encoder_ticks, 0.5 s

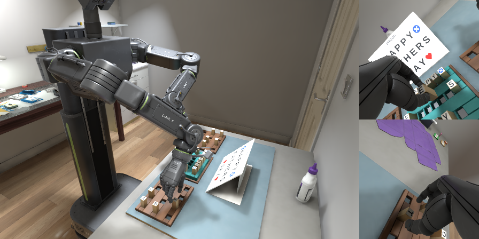R joints 95 16 -137 71 91 -81 150, 562 -234 75, 0 0 -100, -10 -99 0, 22, tips 13 15 104, 13 64 106, 5 36 62, -8 34 55, -18 33 50. L joints 83 15 -107 99 41 -74 98, 516 -24 107, 0 0 -100, -100 0 0, 4, tips 13 -27 104, 13 -49 105, 6 -38 53, -9 -36 47, -18 -35 43. Torso joints 684. Base. Camera 791 -657 588, -41 79 -45, 89 46 1
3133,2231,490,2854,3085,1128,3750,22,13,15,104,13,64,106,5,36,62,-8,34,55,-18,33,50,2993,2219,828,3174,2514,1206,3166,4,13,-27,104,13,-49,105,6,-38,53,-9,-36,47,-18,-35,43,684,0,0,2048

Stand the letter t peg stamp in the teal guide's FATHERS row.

3098,2218,486,2820,3078,1146,3749,6,13,27,103,13,51,104,5,37,62,-9,34,55,-18,33,50,2985,2198,770,3138,2495,1255,3204,0,15,-38,100,15,-39,101,6,-37,53,-9,-35,48,-18,-35,43,685,0,0,2048
